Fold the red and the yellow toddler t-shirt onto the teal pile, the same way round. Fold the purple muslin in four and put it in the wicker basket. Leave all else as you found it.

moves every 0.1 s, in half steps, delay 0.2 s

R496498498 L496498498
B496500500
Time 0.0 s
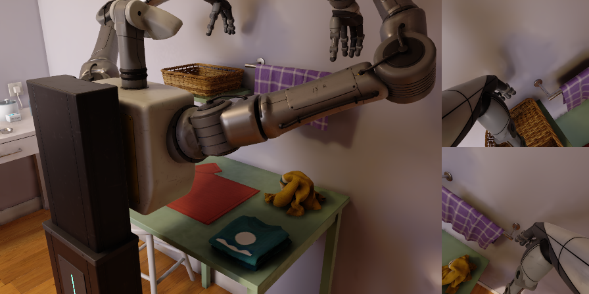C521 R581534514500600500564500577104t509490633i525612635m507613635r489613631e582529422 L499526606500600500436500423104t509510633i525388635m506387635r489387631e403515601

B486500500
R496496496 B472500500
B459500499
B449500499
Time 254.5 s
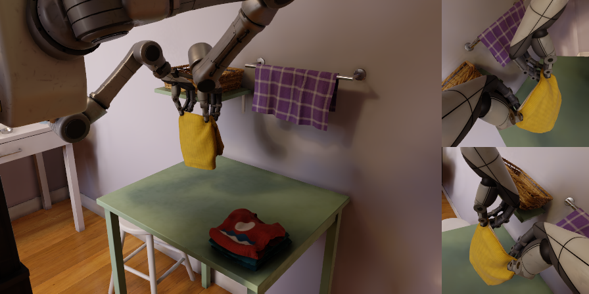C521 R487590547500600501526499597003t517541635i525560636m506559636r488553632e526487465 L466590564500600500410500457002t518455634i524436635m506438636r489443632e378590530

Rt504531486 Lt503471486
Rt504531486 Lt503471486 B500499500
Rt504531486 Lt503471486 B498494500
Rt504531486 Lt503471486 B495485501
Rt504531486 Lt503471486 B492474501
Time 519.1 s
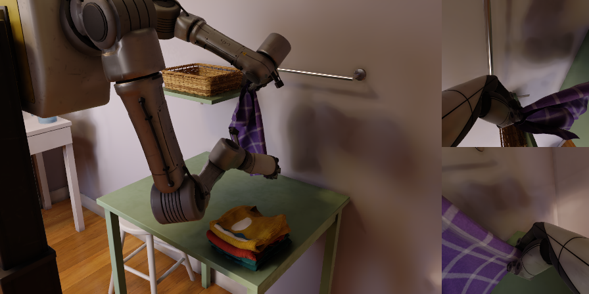C521 R539634541521562576596500473000t517539635i525555636m506555636r489552631e474600428 L525568559442564550435500424000t518454635i526443637m505446636r489449631e454510538

Rt502519494i497490496m499493496 Lt504469485
Rt504530488i495484493m499490494 Lt504469485
Rt505536484i494481491m499488494 Lt504469485
Rt505535484 Lt504469485
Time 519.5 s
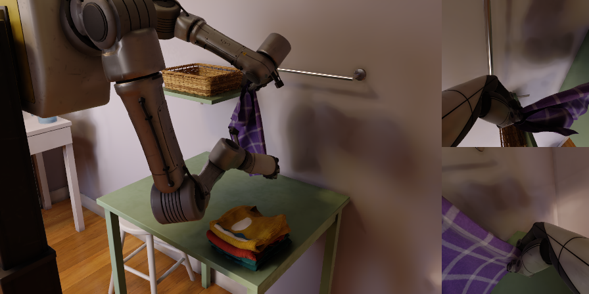C521 R539634541521562576596500473000t517539636i526554636m507554637r489551631e474600428 L525568559442564550435500424000t518454635i526443637m505446636r489449631e454510538

Rt504535484 Lt504469485
Rt504535484 Lt504469485
Rt504535484 Lt504469485
Rt504535484 Lt504469485
R498494498t504535484 L492498499500500498500t504469485
R501488494496494498500t504535484 L485496496498500496500t504469485
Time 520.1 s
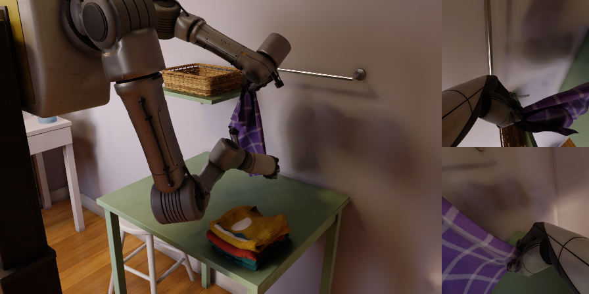C521 R539634541521562576596500473000t517540636i526554636m508554637r489551631e474600428 L525568559442564550435500424000t518454635i526443637m505446636r489449631e454510538

R505480487490488499500t504535484 L477496494495500492500t504469485
R506472483486484502500t504535484e546486475 L469498491493500489500t504469485e483484544
R508466483482480502500t504535484 L462498488493500487500t504469485e479472549
R508464485482478500500t504535484 L460498488493500487500t504469485e479464545
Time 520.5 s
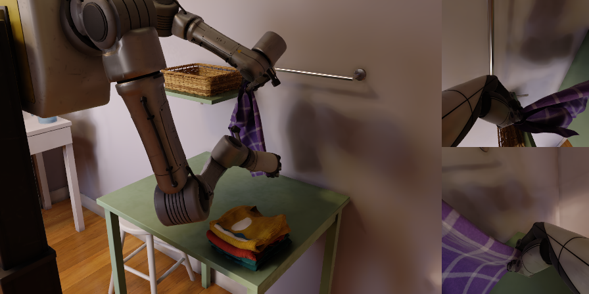C521 R540632540518564575597499477000t517540636i526554636m508554637r489551631e476600426 L523567559444567549435501424000t518454635i526443637m505446636r489449631e452509542

R507466487482478500500t504535484 L460498488491500489500t504469485e480460540
R507468489482478502500t504534484 L458500488491500489500t504469485e478466539
R503472492480478502500t504534484e537478492 L457502489491500487500t504469485e474478541
R504472496480478502500t504534484e558470496 L457502491491500487500t504469485e472486541
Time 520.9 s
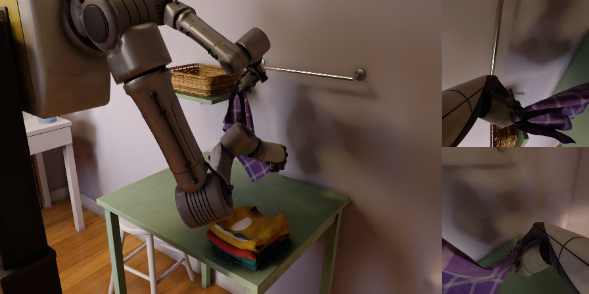C521 R541625536506574567600498494000t517541635i526553636m508554637r489551631e488596419 L515568556452575545434503425000t518454635i526443636m505446637r489449631e447502553

R500474498482478500500t504534484e572464494 L457504493491500487500t504469485e475480533
R502476500482478500500t504533485 L461504492491498489500t504469485e479474526
R502482502484478498500t504533485 L461506492491494489500t504469485e481486524
R500484504485476496500t504533484 L461508494493492489500t504469485e479498526
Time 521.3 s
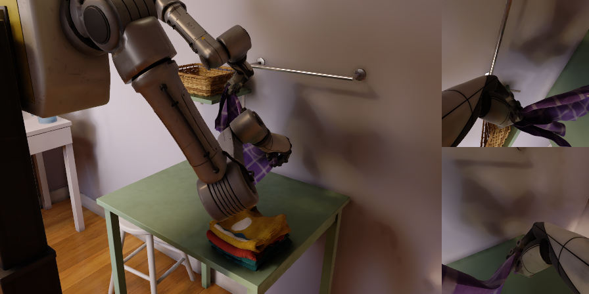C521 R542621535495583556599499511000t517541635i526553636m508553637r489551631e500589417 L506569554460582540434505425000t518455635i526443636m505446637r489449631e441496561

R499484506487474495500t504533484 L461512496493490489500t504469485e482490520
R497484510487474495500t504533485 L461518496493488489500t504469485e486490516
R497486512487476493500t504533485 L461522496493488489500t504469485e484498518
R497488512489476493500t504533485 L459526496491488489500t504469485
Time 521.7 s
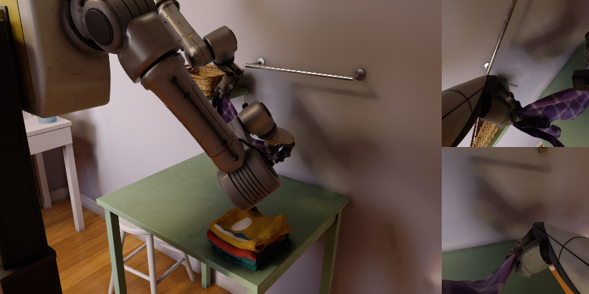C521 R542618535488589545596498529000t517541635i526553636m508553637r489551631e510582417 L499572552466588533439506421000t518455635i525443636m505447637r489449631e437493567

R496488515489476493500t504533485 L459530496491490489500t504469485
R496488517487474493500t504533485 L459532496493490487500t504469485
R494488519487474493500t504533485 L460532498493488487500t504469485
R494488519487476495500t504533485 L462532500493488489500t504469485
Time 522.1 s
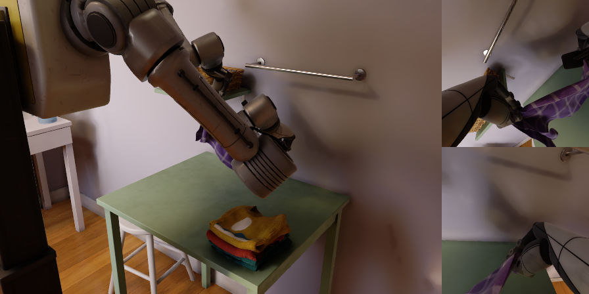C521 R542616538486593535589497546000t517541635i526553636m508553637r489551631e518576419 L491579551471592525446506416000t518455635i525443636m505447637r489449631e432495572

R494490519487476495500t504533485 L464532500493490489500t504469485
R494492519489476493500t504533485 L466532500493490489500t504469485
R494492521489476493500t504533485 L468532502493488489500t504469485
R492494519489474493500t504533485 L470528503493488489500t504469485
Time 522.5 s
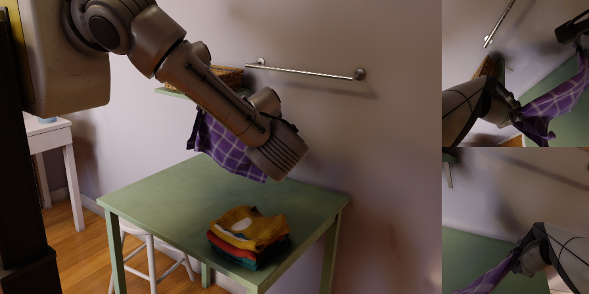C521 R541615542485596523579498561000t517542635i526553636m508553637r489551631e525570424 L484586551478596518453506412000t518455635i525443636m505447637r489449631e427501577

R492494519491474493500t504533485 L472526503493490489500t504469485e474524519
R492494519493474493500t504532485 L472526505495488489500t504469485e476522517
R492494519495474492500t504532485 L474526505495488489500t504469485e477524515
R490496519497474492500t504532485 L474526503495488489500t504469485
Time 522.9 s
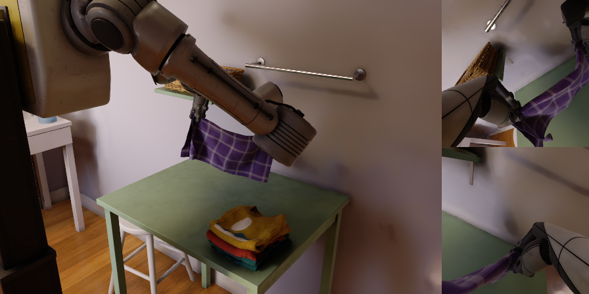C521 R540614546486598513566499575000t517542635i526553636m508553637r489551631e529564430 L479593551485598511461505408000t518455635i525443636m505447637r489449631e422508581

R488494521497472492500t504532485 L476524505495488489500t504469485
R488494523497472492500t504532485 L476526505495488489500t504469485
R487496524497474492500t504532485 L476526505495488489500t504469485
R485496526497474492500t504532485 L476524505495488489500t504469485
